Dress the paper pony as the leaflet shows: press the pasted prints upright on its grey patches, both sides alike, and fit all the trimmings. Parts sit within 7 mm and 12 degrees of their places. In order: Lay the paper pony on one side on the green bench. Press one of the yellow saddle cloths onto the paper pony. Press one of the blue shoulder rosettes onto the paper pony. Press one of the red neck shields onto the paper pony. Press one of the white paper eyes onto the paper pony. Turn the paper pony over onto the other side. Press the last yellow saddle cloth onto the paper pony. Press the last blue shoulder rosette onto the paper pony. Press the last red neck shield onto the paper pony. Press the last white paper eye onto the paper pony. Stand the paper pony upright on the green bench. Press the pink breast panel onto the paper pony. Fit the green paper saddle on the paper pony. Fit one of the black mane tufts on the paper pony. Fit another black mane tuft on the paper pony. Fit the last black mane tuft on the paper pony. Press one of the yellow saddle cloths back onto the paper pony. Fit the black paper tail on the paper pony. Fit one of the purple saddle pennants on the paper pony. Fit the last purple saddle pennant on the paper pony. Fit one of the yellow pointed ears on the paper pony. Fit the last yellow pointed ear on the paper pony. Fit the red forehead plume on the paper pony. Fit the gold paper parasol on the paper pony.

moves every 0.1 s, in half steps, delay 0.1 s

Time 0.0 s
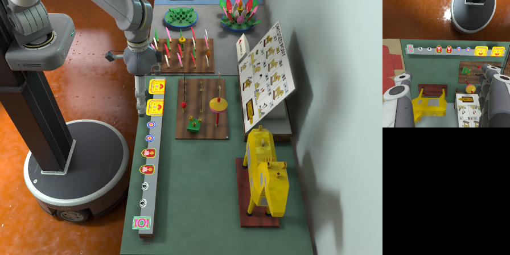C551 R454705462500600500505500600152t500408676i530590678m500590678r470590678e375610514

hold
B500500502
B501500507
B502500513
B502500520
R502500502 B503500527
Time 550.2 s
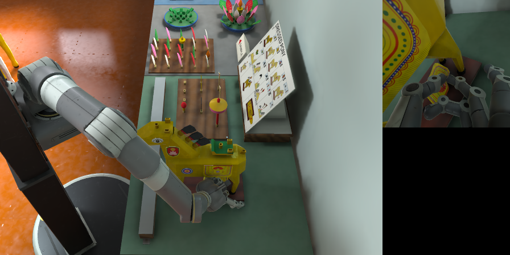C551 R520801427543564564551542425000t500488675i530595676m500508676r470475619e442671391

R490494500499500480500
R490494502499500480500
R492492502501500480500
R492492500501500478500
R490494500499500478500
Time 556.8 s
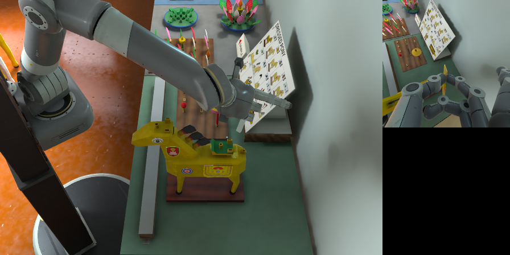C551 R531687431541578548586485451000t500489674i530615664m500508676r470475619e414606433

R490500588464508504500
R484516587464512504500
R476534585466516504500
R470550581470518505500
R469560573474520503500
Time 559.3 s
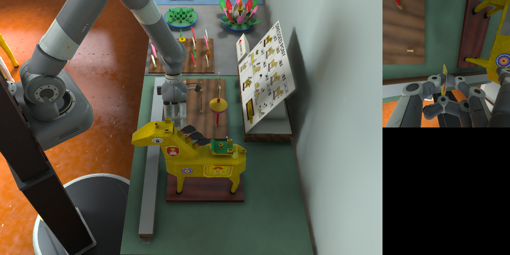C551 R475773484502594465502465406000t500489674i530615664m500508676r470475619e435620487

hold
hold
Ri500500501
R500500500i500504497
Ri500505496
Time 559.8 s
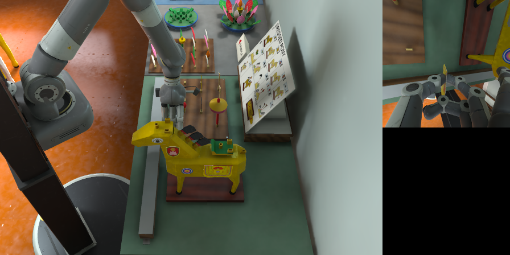C551 R474775484499594465498465406000t500489674i530616664m500508676r470475619e436621487

Ri500507495
Ri500504497
Ri500503497
Ri500504497
hold
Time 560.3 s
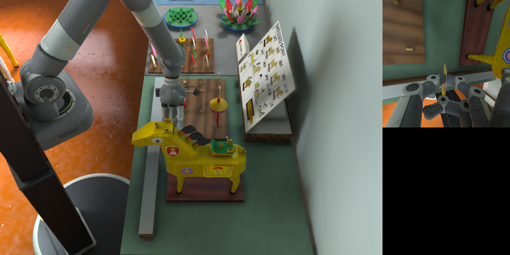C551 R474775484499594465499465406000t500489674i530622658m500508676r470475619e437621487

hold
R499498484
R497496468
R498498466
R497500474500498500500
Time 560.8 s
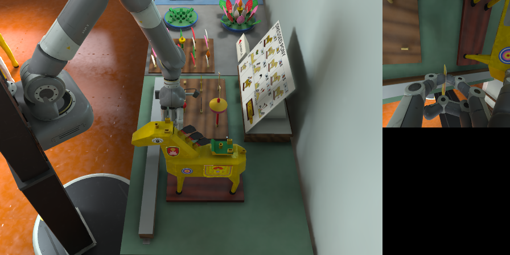C551 R473774479499594465499465406000t500488675i530626655m500507675r470475619e436620486

R495502480
R495502480
R497500478m500493497
R497500478
R497502480
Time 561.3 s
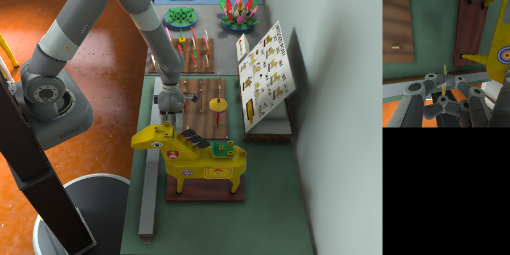C551 R473774474500594465500465406000t500488675i530626655m500507675r470475619e436619484

R495502480
R497502478
R497502478
R499502480
R499502482
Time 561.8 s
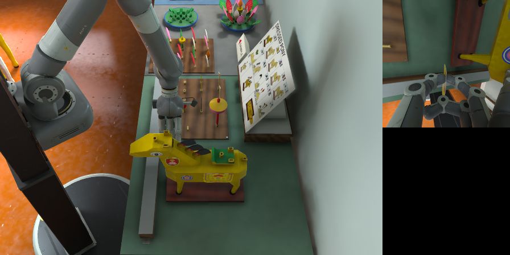C551 R472775468500594465500465406000t500488675i530626655m500507675r470475619e436619483

R499500488
hold
hold
Rm500494497
Ri500499501
R500500502
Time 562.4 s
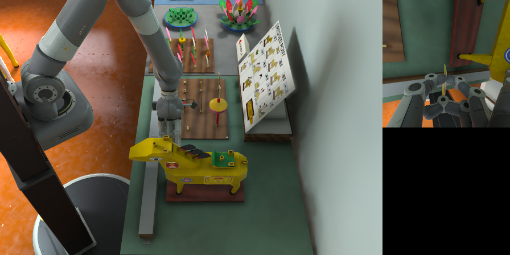C551 R472775467500594465500465406000t500488675i530627655m500508675r470475619e436618482

R502500510
R501500516
R501500516e502500496
R501500516
R503500514
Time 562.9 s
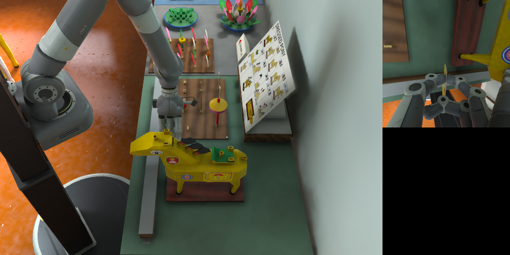C551 R472775470500594465500465406000t500489675i530624657m500508675r470475619e436619482

R503498516
R503498514
R501498512
R501500512
R501500512
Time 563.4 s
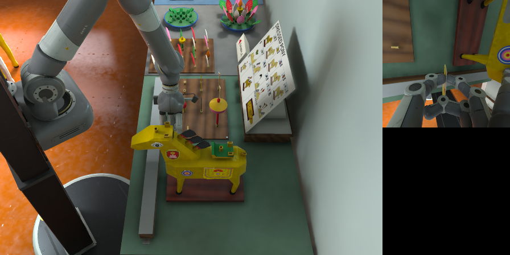C551 R472775474500594465500465406000t500489675i530624658m500508675r470475619e436619483

R504500510
R504498510
R502498508
R502500508
R502500510i500502498
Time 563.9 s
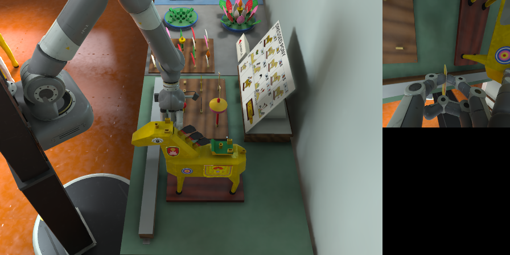C551 R473774477500594465499465406000t500489675i530625657m500508675r470475619e436619485

R502500510
R500500508
R500500508
R500500508
R500500508
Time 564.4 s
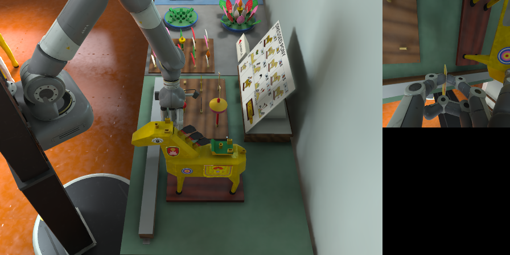C551 R473774479500594465499465406000t500489675i530626655m500508675r470475619e436620485

hold
hold
hold
R510504502506508498500
R518506505510516498500
R522508505510518498500
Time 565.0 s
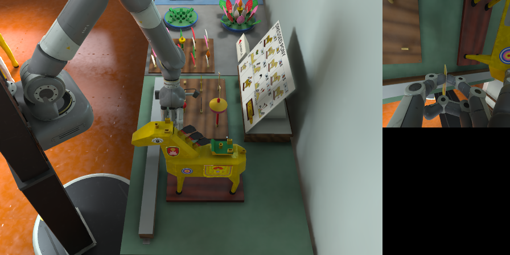C551 R474775481500594467497467406000t500489675i530626655m500508675r470475619e437620485

R522508507510518498500
R522506509512518497500
R524506507512518497500
R522508505512518499500
R522508507512518499500
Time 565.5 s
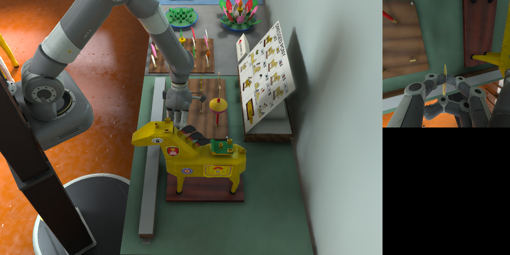C551 R480777483497597477480477405000t500489675i530626655m500508675r470475619e441622480

R520512505512518497500
R520516503514518495500
R518526499516514495500
R516534495518512495500
R513536489516510493500e526520453
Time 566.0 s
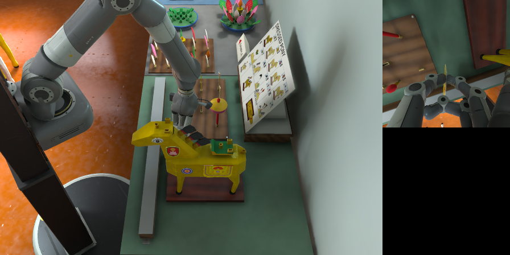C551 R485781484497599490464489407000t500489675i530626655m500508675r470475619e446625473

R509530482514506493500e520516455
R503518478e512508464
R499506478e503502476
R497500480e499498484
R497498480e499498486
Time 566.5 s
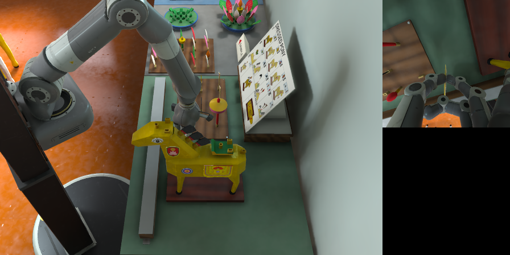C551 R488788480500600500459500409000t500489675i530626655m500508675r470475619e450629463

R495500478500502500500e499498486
R495500478i500504496e499498486
R495500478i500506494e499498486
R495500480e499500486
R497500486i500506495e498500492
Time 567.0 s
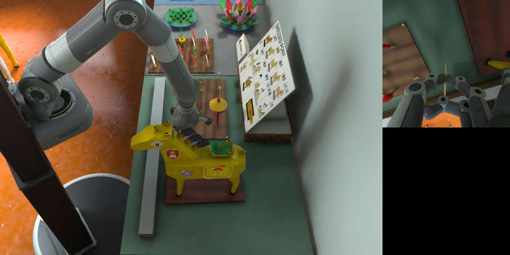C551 R487788475501600500459500409000t500489675i530622659m500508675r470475619e450628460

Ri500504497e500500496
Ri500500501
Ri500503497
R498500496i500502498
R494500490500498500500
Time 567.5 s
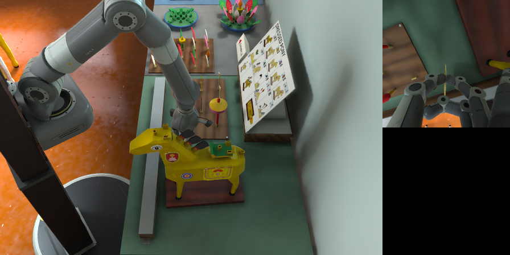C551 R487788473500600500458500409000t500489675i530624658m500508675r470475619e450628459

R489500481i500503498
R485500477502498500500i500503498
R485500475502496500500
R485502475
R487500473500498500500
